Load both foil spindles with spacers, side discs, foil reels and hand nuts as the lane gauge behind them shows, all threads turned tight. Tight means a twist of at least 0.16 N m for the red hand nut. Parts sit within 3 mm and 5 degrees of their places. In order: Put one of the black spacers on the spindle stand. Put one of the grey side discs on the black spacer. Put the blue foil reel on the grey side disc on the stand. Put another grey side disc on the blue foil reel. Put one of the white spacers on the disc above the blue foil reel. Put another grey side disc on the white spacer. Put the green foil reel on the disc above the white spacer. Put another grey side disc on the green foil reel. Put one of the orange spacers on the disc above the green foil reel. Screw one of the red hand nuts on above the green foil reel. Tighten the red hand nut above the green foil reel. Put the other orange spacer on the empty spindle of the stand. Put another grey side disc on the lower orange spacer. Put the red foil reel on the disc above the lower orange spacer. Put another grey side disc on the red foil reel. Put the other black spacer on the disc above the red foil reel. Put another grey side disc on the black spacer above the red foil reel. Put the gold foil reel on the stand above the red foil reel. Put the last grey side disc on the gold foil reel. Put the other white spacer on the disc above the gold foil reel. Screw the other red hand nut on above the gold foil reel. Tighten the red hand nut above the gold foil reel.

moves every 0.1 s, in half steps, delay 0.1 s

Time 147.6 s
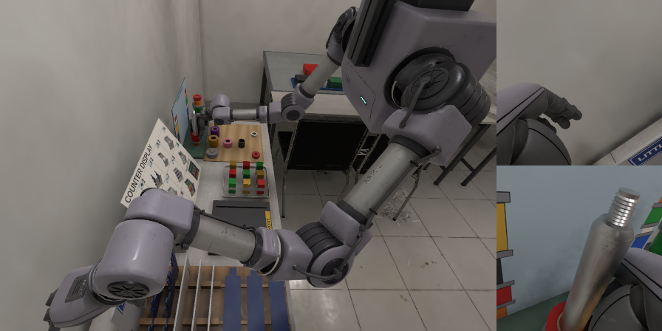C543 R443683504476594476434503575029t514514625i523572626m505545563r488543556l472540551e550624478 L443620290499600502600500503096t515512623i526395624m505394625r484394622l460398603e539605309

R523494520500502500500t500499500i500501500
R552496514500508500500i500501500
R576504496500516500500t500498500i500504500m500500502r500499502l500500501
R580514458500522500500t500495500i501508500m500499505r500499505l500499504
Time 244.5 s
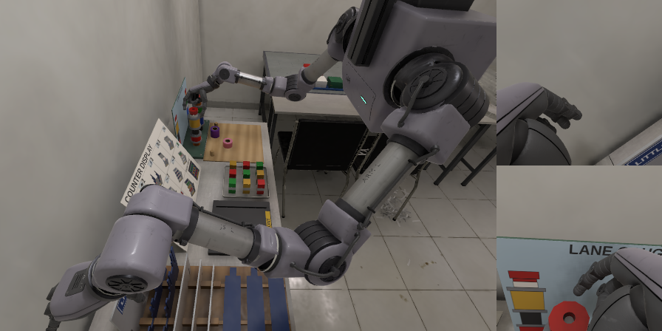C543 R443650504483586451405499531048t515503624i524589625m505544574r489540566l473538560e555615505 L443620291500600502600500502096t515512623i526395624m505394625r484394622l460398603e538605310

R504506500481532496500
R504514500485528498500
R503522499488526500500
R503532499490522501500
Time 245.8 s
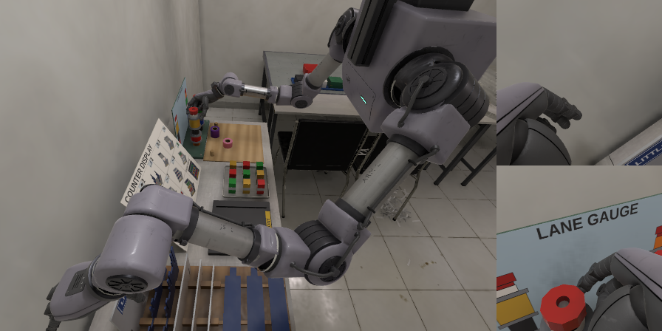C543 R444657504466577445419506559040t515508624i524583625m505544574r489540566l473538560e561620499 L443620292500600502600500502096t515512623i526395624m505394625r484394622l460398603e538605310

Rt500509500i499495500
Rt501500500i500497500
Rt501503500i500492499m500500498r500500498l500500498
Rt501508499i499488498m500500497r500500497
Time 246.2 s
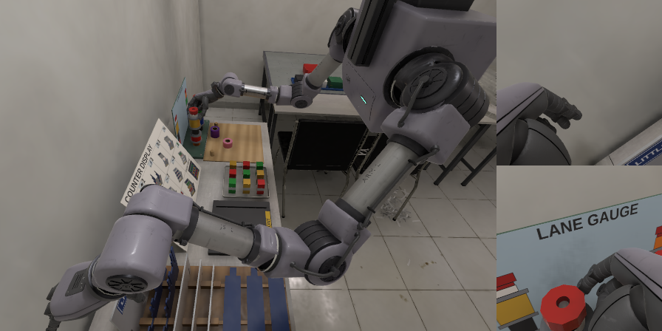C543 R444656504466577445419506559035t515512624i523580626m505544574r489540566l473538560e561620499 L443620292500600502600500502096t515512623i526395624m505394625r484394622l460398603e538605310

Rt500510499m500500497l500500497
Rt501512499i499488499m500500497r500500497
Rt501512499m500500497r500500497l500500498
Rm500500497l500500498
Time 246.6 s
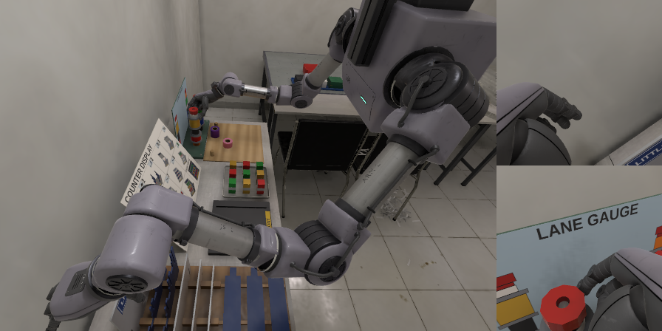C543 R444656504466577445419506559034t514512624i523578625m505544570r489540562l473538557e561620499 L443620292500600502600500502096t515512623i526395624m505394625r484394622l460398603e538605310

Rm500500497r500500497l500500498
hold
R500502500500506500500m500500497r500501497l500501498
R503502499500514500500
R504500498500520500500t502512499m500500497r500501498l500501498
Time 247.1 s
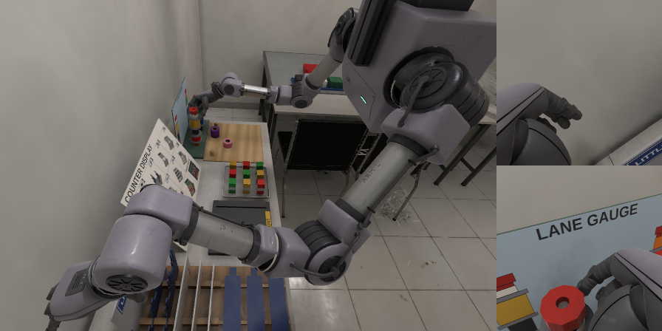C543 R444656504466577446420506560033t514512624i523578626m505544566r488541558l473538554e561620499 L443620292500600502600500502096t515512623i526395624m505394625r484394622l460398603e538605310

R504500498500522500500
R504500498500522500500
R504502498500522500500m500501499r500502499l500501499
R503502499500518500500
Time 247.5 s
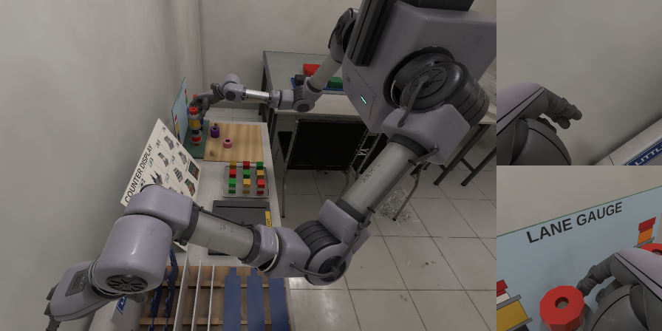C543 R444656504458577452430506571033t514512624i523578626m505544563r488542556l473539552e563623494 L443620292500600502600500502096t515512623i526395624m505394625r484394622l460398603e538605310

hold
R500500500
R500500500
hold
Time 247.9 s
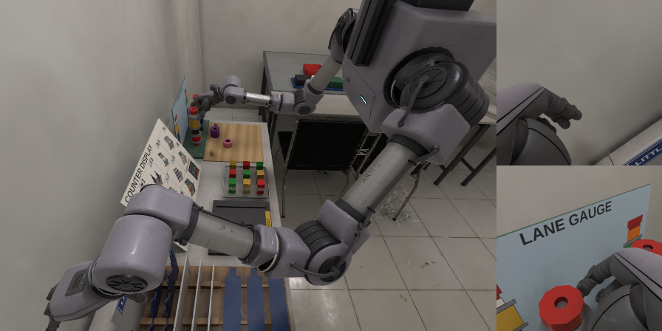C543 R445656504454577455436506577034t515512624i523578626m505545562r488543555l472540551e564624492 L443620292499600502600500502096t515512623i526395624m505394625r484394622l460398603e538605310

Rt501506500i500494499
Rt500499500i500499500
R498500499i500501500
hold
Rt500499500i500501500
Ri500501500
Rt500495500i500505500m500500501
Rt501495500i501507500m500499505r500498504l500499504
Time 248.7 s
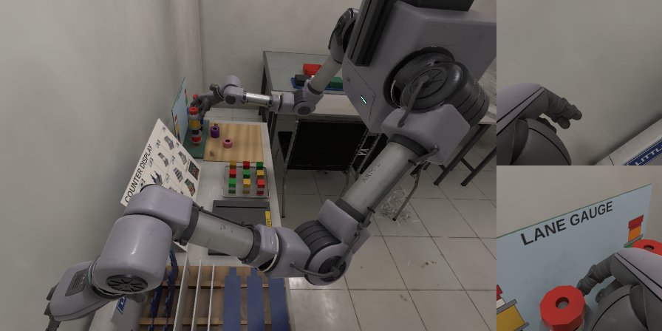C543 R444656504454577455436506577037t514510624i523580626m505545562r488543555l472540551e563624492 L443620292500600502600500502096t515512623i526395624m505394625r484394622l460398603e538605310

Rm500499506r500497506
Rt500499500m500500506r500498507l500499505
Rt500501500m500500506r500499506l500499504
Rm500500505r500499504l500499504
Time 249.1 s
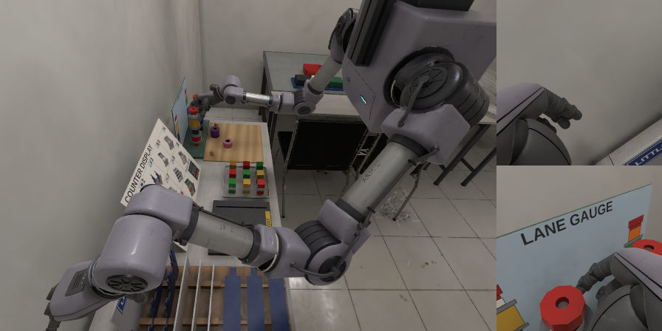C543 R444656504454577455436506577045t515505624i524586626m505544568r489541561l473539556e563624492 L443620292500600502600500502096t515512623i526395624m505394625r484394622l460398603e538605310

R500492500501496498500m500499504r500500503
R499478502505486496500
R496468502507476495500r500500501
R495468501512470495500
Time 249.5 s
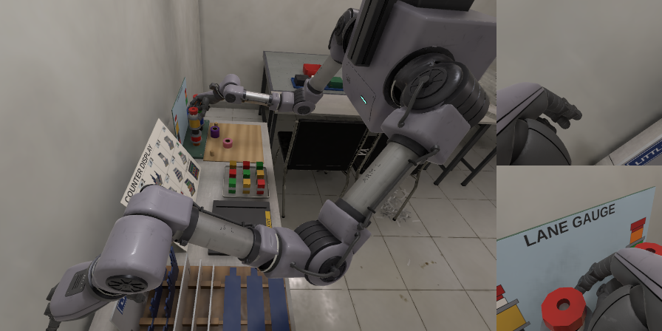C543 R445655504457578454433506574043t515506624i524587626m505543574r489540566l473538559e563623493 L443620291500600502600500502096t515512623i526395624m505394625r484394622l460398603e538605310

R496478500515468497500
R496486500517466498500
R497494498517466498500
R496494500518466501500
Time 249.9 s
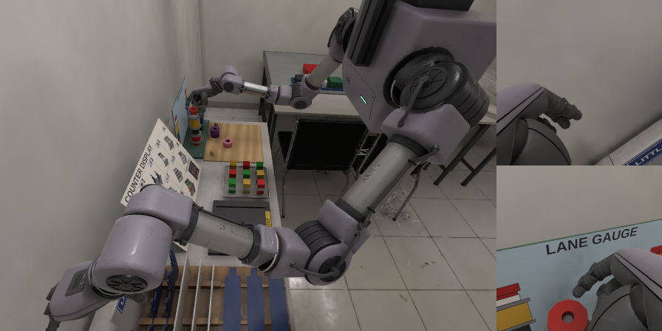C543 R444650504469584454418501557043t515506624i524587626m505543574r489540566l473538559e560620498 L443620291500600502600500502096t515512623i526395624m505394625r484394622l460398603e538605310

R496496500518466501500
R497498498519466499500
R497496498519466499500
R497496498518466501500
